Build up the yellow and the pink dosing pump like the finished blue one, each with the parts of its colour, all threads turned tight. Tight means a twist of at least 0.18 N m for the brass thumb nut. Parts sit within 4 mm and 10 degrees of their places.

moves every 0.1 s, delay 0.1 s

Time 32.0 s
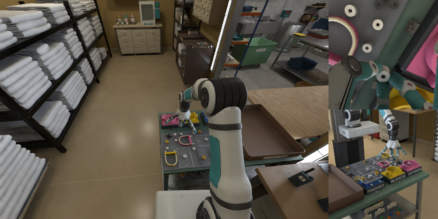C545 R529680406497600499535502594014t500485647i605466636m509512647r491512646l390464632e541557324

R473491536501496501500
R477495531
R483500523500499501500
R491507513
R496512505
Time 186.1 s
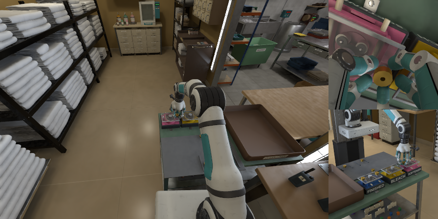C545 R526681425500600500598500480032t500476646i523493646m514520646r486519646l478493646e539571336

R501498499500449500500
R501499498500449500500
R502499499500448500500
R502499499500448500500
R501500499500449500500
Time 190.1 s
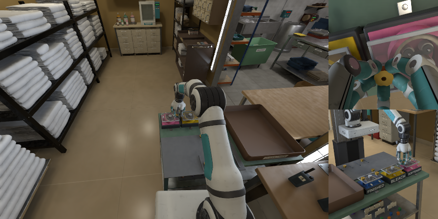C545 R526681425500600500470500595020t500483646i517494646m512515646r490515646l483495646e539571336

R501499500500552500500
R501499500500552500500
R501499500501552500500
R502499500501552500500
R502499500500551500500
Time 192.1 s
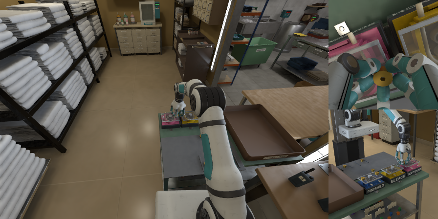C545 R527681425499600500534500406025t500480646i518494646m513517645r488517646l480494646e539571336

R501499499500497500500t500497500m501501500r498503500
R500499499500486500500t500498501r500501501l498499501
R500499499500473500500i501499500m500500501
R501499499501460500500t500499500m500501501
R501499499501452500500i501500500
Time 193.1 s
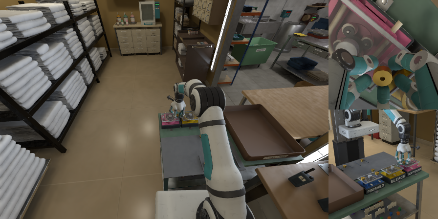C545 R526681425500600500600500506032t500476646i523493646m514519646r486519646l477492647e538571336

R501499499500449500500
R501499499500449500500
R501499499500448500500
R501499499500448500500
R501498499500449500500
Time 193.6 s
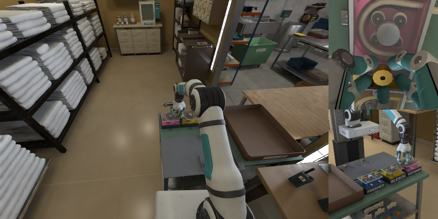C545 R526681425500600500549500587032t500476646i523493646m514519646r486519646l477492647e538571336

R501498499500449500500
R501499499500448500500
R501500499500448500500
R501499499500449500500
R501499499500449500500
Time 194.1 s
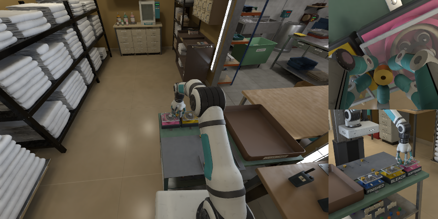C545 R526681425500600500454500589032t500476646i523493646m514519646r486519646l477492647e538571336

R501499499500448500500
R501499499500448500500
R501499499500449500500
R501499498500449500500
R501499499500449500500
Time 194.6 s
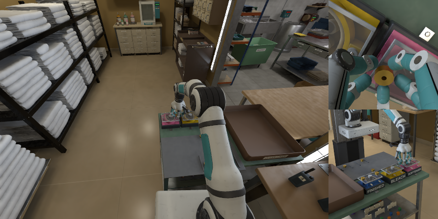C545 R526681425500600500401500511032t500476646i523493646m514519646r486519646l477492647e539571336

R501498499500448500500
R501499499500448500500
R501499499500449500500
R501499499500449500500
R501498499501449500500t500501500m499499500r500499500l501501500
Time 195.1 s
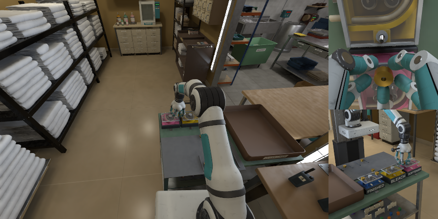C545 R527681425500600500437500423032t500476646i523493646m514519646r486519646l477492647e538571336

R501499499501457500500t500504500i496501500m497496500r502496500l505502500
R501499499500470500500t500504500r503496500
R501499499500493500500t500505500m497496500r503496500l505502500
R501499499500517501500t500505500i496501500m497496500r503496500l505502500
R501499499500535501500i496501501m499500500r500500499l501500500
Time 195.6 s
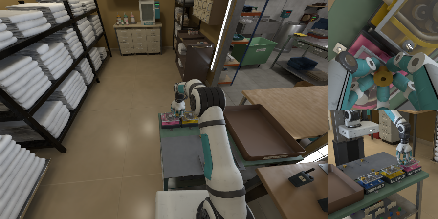C545 R526681425500600500480500402023t500481646i519494646m512516647r488516647l481494647e539571336

R501499499500547500500t500499500i496501500m500500499r500501499
R501499499500551500500t500503498i496501498m496495497r503495497l507501497
R501499499500551500500t500506497i493503495m492491495r507490496l511504495
R501499499500552500500t500510495i490504493m489488492r508487493l514505492
R501499499500552500500r507488494l512505494
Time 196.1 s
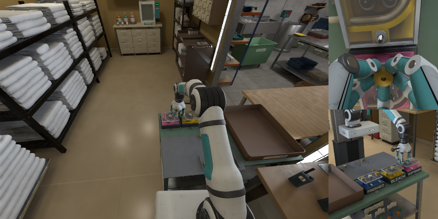C545 R527681425500600500411500455021t500482646i517494646m512514647r489515647l483494647e539571336

R501499499500551500500m489490493
R501499499500551500500t500508496r507489494
R501499499500552500500l511506493
R501499500500552500500
R501499500500552500500
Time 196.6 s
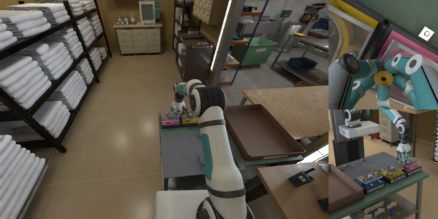C545 R527682425500600500414500551020t500482646i517494646m512514647r490515646l484494647e539571336

R501499500500552500500
R501499500500551500500
R501499500500551500500
R501499500500552500500
R502499500501552500500
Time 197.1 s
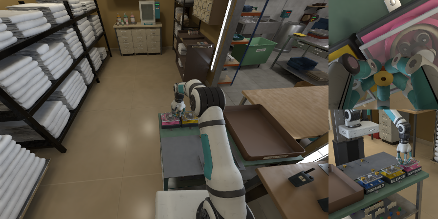C545 R526682425500600500495500600020t500482646i517494646m512514647r490515646l483494647e538571336

R502499500501551500500
R502499500500551501500
R502499500500552501500
R502499499500552500500
R502499499500552500500
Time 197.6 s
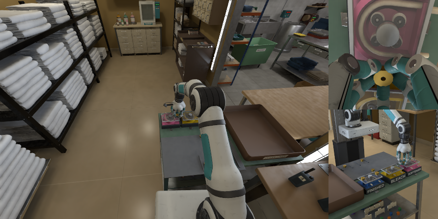C545 R526682425500600500581500559020t500482646i517494646m512514647r490514646l483494647e539571336

R502499499500552500500i491505495m488491493r506490494l511507494
R502499499500551500500
R502499499500551500500
R502499499501552500500
R502499499501552500500
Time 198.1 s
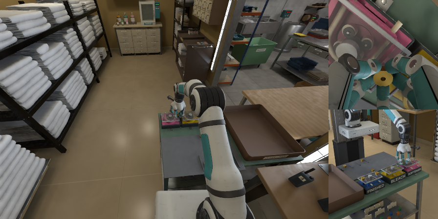C545 R526682425500600500593500464020t500482646i517495646m511514647r489514646l483494647e539571336

R502499499500552500500i492503495m490491493l511507494
R502499499500545500500t500504498i496502498m495496497r503495497l505504497
R501499499500535500500t500499500i500499500m500499500r501500500l501500500
R501499499500522500500i501500500m500501500r500501500l499500500
R501499499500509500500t500499500i501500500m500501500
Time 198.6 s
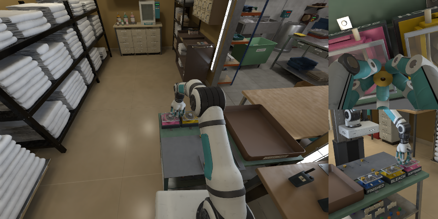C545 R527682425500600500538500407022t500481647i517494646m512515647r488515647l482493647e539571336

Ri501500500r499500500
Rt500499500i502500500m501501500r499501500l499499500
Rt500496499i504499499m503504499r497503499l496498499
Rt500496499i503499499l496498499
R501499499500495500500t500497500i503499501m502503500r498502500
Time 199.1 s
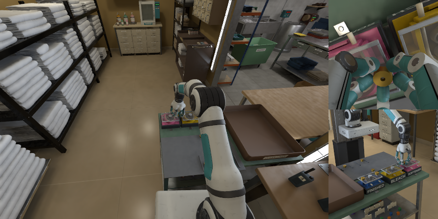C545 R526682425500600500534500406030t500477646i520494645m515518646r486518646l479492647e539571336

R501499499500485500500i502499501m500502500l498500500
R501499499500472500500
R501499499500459500500
R501499499500452500500i501500500
R501498499500449501500
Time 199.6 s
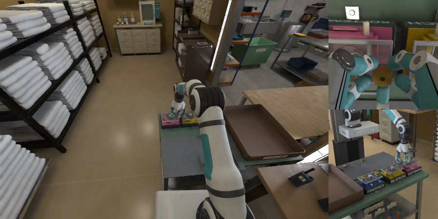C545 R527682425500600500582499442032t500476646i522493646m515520646r485519647l477492646e538571336

R501498499500448501500
R501499499501449500500
R501499499501449500500
R501499499500448500500
R501499499500448500500
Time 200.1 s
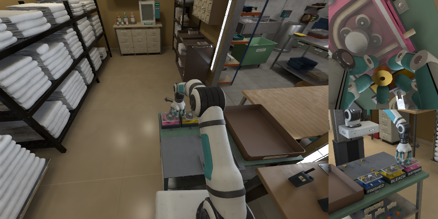C545 R526682425500600500593500537033t500476647i523493646m515520646r485519647l477492647e539571336

R501499499500449500500
R501498499500449500500
R501499499500448500500
R501499499500448500500
R501499499500449500500
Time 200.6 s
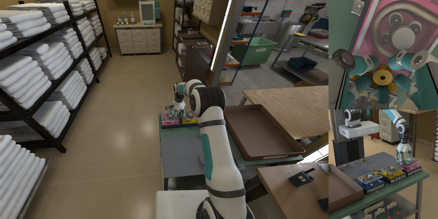C545 R526682425500600500520500598033t500476647i523493646m515520646r485519647l477492647e539571336

R501499499500449500500
R501499499500448500500
R501499499500448500500
R501499499500449500500
R501499499500449500500
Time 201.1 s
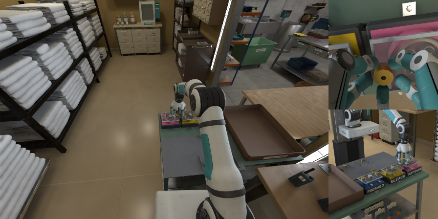C545 R526682425500600500429500570033t500476647i523493646m515520646r485519647l477492647e539571336

R501499499500448500500
R501499499500448500500
R501499499501449500500
R501498498501449500500
R501498498500448500500
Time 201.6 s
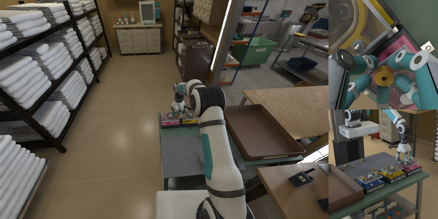C545 R527682425500600500401500489033t500476647i523493646m515520646r485519647l477492647e539571336

R501499499500448500500
R501500499500449500500
R501499499500449500500
R501499499500450500500t500502500i499500500m499499500r502499500l501501500
R501499499500459500500t500505500i496501500m497496500r504496500l504502500
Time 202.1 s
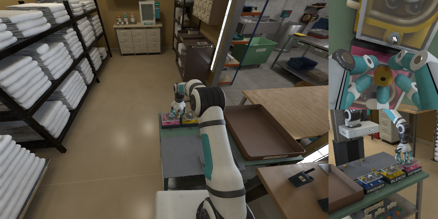C545 R527682425500600500464500407032t500476647i523493646m514520646r485519647l477492647e539571336

R501499499501472500500
R501498499501495500500t500505500i496501500m497496500r503495500l505501500
R501498499500519500500t500505500i496501500m497496500r503495500l505501500
R501499499500537500500t500505500i496501500m497496500r500499499l505501500
R501500499500547501500t500500499i496502500m499500500l500500499
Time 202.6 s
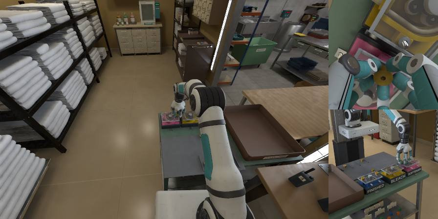C545 R526681425500600500457500409021t500482648i518494647m512515648r489516648l481494648e538571336

R501500499500550501500t500503498i497501498m496496497r504494497l505502497
R501500499500551500500t500507496i493502495m493492494r508490495l509503495
R501499499500552500500t500510495i489504493m491489492r510487492l514504493
R501499499500552500500m490490493r509487493l512504494
R501499499500552500500r508488493
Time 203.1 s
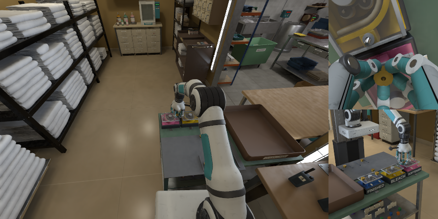C545 R527682425500600500401500485019t500483646i517494646m512514647r490515647l483494646e539571336

R501499499500552500500
R501499499500551500500
R501499499500551500500
R501499499500552500500
R501499500500552501500
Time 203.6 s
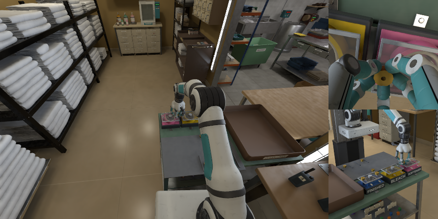C545 R526682425500600500426500568019t500483646i517494646m512514647r490515647l483494646e538571336

R501499500500552501500
R501499500500552500500
R501499500500551500500
R501499500500551500500
R502499500500552500500
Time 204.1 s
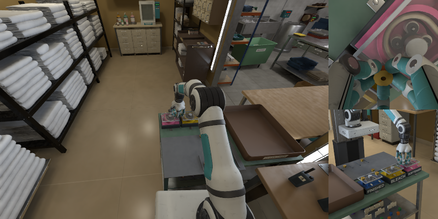C545 R526682425500600500526500597019t500483647i517494646m512514647r490514647l483494646e538571336

R502499500501552500500m489491493l510505494
R502499499501552500500
R501499499500551500500
R502499500500551501500
R502499500501552501500
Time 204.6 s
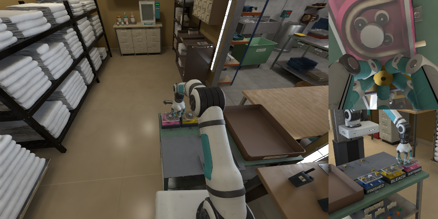C545 R526682425500600500592500540019t500483647i517494646m512514647r490514647l483494646e538571336

R502499499500552500500
R502499499500551500500
R502499499500551500500
R502499499500552500500
R502499499500552500500t500509496i490503495m490492494r508490494l510505495
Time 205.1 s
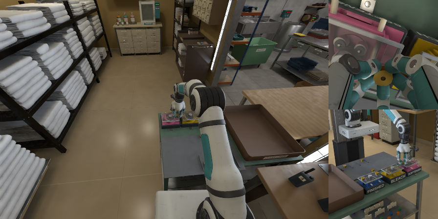C545 R526682425500600500578500437019t500482647i517494646m511514646r490514647l483494646e539571336

R501499499500544500500t500504498i496501498m495497497r503495497l504502498
R501499499500534500500t500499500i501500500m501500500r500499500l500499500
R501499499501521500500r500501500l499500500
Rt500499500i501500500m500501500
R501500499500501500500m500501500r500500499l499500500
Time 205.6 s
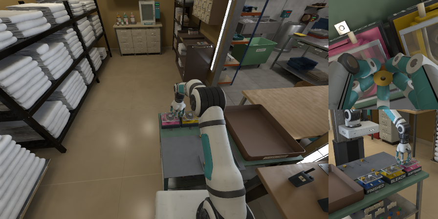C545 R526682425499600501535501406023t500480647i518494646m513515647r489516648l481493647e539571336

Rt500498499i502499499m501502499r499501499l499499499
R501499499t500495499i505498500m502504499r496504499l495498499
Rt500495500m502504500r496505500l496499500
R501498499500493500500t500497500i503499501r498503500
R501499499500481500500m500501500
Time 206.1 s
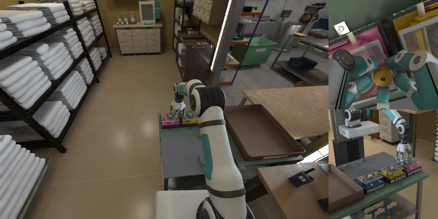C545 R526682425500600500539500408033t500476646i523492646m515519646r485520647l477492646e539571336

R501499499500468500500
R501499499500456500500
R501499499500450500500m500501500
R501499499500449500500
R501498499500449500500
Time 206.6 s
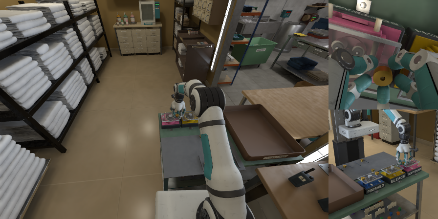C545 R527682425500600500594500465033t500475646i523492647m514519646r485520647l477492647e538571336

R501498499500448500500
R501499499500448500500
R501499499500449501500
R501499499500449501500
R501499499500448500500
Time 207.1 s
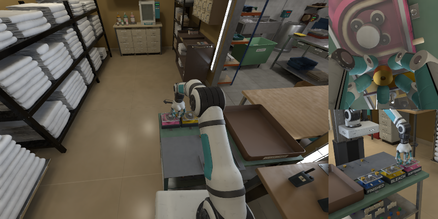C545 R526682425500600500581500559033t500475646i523492647m515520646r485520647l477492647e539571336

R501499499500448500500
R501499499500449500500
R501499499500449500500
R501499499500448500500
R501499499500448500500
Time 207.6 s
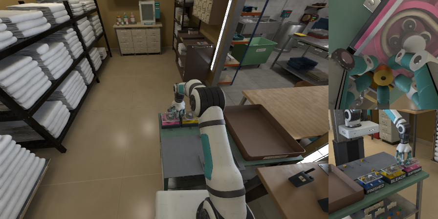C545 R526682425500600500494500600033t500475646i523492647m515520646r485520647l477492647e538571336

R501498499500449500500
R501498499500449500500
R501499499500448500500
R501499499500448500500
R501499499500449500500
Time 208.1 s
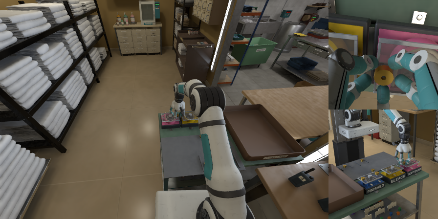C545 R526682425500600500413500549033t500475646i523492647m515520646r485520647l477492647e538571336

R501499499500449500500
R501499499500449500500
R501499499500448500500
R501499499500448500500
R501499499500449500500
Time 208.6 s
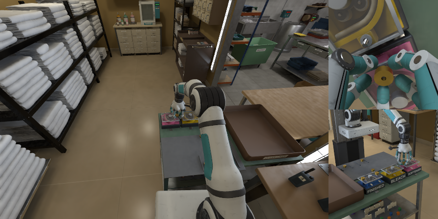C545 R526682425500600500411500454033t500475646i523492647m515520646r485520647l477492647e538571336

R501499499500449500500
R501499499500448500500
R501499499500452500500t500502500i498501500m499498500r502498500l502501500
R501499499500462500500t500504500i496502500m497497500r503496500l505502500
R501499499500479500500t500504500i495502500m497497500r503496500
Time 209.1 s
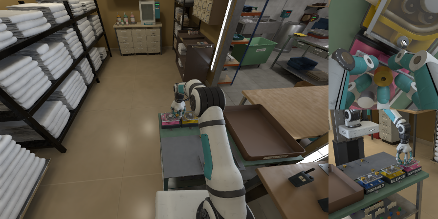C545 R527682425500600500481500402029t500477646i521493647m514518646r487518647l478493647e538571336

R501499499500503500500t500504500i495502500m497497500r503495500l505502500
R501498499500525501500t500504500i495502500m497496500r503495500l505502500
R501498499500540501500t500504500i499500499m498496500r500499499l500500499
R501499499500548500500t500502500i500500499m500500499r500500499
R501499499500550500500t500505497i490503495m494493495r506491494l511503494
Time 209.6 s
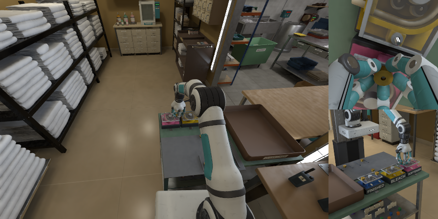C545 R526682425500600500437500423022t500482647i518494647m512515647r488516647l481494647e539571336

R501499499500550500500t500510494i483506491m489487491r512484490l518506491
R501499499500551500500t500514492i479507488m485483487r514480487l522507488
R501498499500551500500t500513492
R501498499500550500500
R501498499500550500500r513482487l520508488
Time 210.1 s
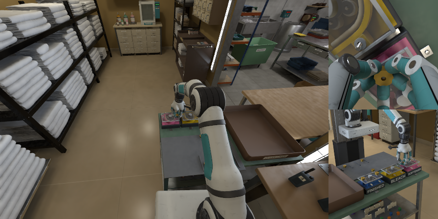C545 R526682425500600500400500508019t500483646i517495646m512514646r490514647l484494646e539571336

R501498499500551500500
R501498499500551500500
R501498499500550500500
R501498500500550500500
R501498500500551500500
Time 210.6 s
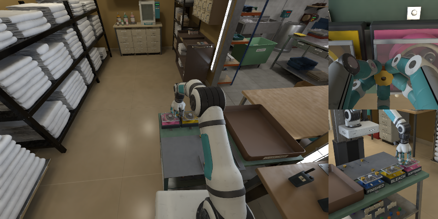C545 R526682425500600500451500587019t500483646i517495646m512514646r490514647l484494646e539571336

R501498500500551500500m484486487l519509487
R501498500500550500500
R501498500500550500500
R501498500501551500500
R501498500501551500500
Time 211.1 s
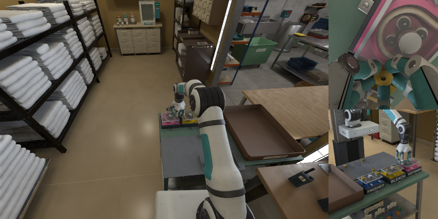C545 R526682425500600500544500590019t500483646i516494646m512513646r491515647l484495646e538571336

R502498500500550500500i480508488m483487488r512482487l520508487
R502498500500551500500
R502498500501551500500
R502498500501551500500
R502498500501551500500
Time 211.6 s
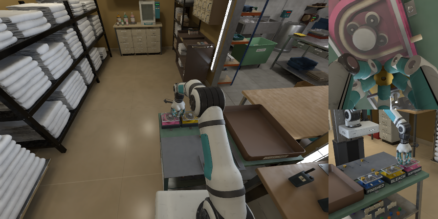C545 R526682425500600500599500514019t500483646i516494646m512514646r491515647l484495646e538571336

R502498500501548500500t501513492m482488487r511481487l520507487
R502498500500540500500t501514492i481510487r510480487l521506487
R502498499500533501500t501514492i482511488m481488487r509480487l521504487
R502498499501530500500
R502498499501529500500t501514492i484513488m484487488r507478487l522502487
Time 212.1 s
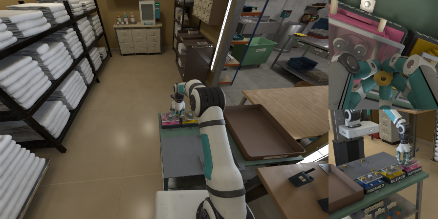C545 R526682425500600500586500449019t500483646i514491646m509515645r493516646l483498646e539571336

R502498499500528500500t501514492i485515489m486487489l523500487
R502498499500525500500t501514492r505477487
R501498499500515500500t501514492i485517488l524499486
R501498499500506500500
Rt501514492i486518488r503476487l524497486
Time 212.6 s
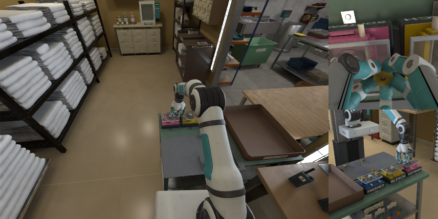C545 R526682425500600500559500419018t500483646i514492646m509514645r493516646l483498646e539571336

hold
Rt501514492i486518488m487486489r503476487
hold
R501498499500505500500t501514492m489486490r504476487l525499486
R501498499500513500500
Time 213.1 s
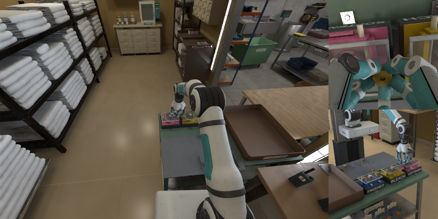C545 R526682425500600500556500417018t500482646i516495646m508515645r491515647l483495646e538571336

R501498499500517500500
R501498499501518500500
R501498499501514500500t501514492i485515489m490486490r504475486l525502485
R501498499500507500500
hold
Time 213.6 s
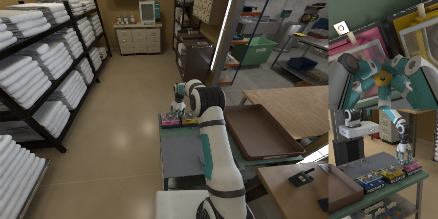C545 R527682425500600500535500406018t500482646i516495646m509514645r491515647l483495646e538571336

Rt501514492r502474486
hold
Rt501514492i484514489m491486491
hold
hold
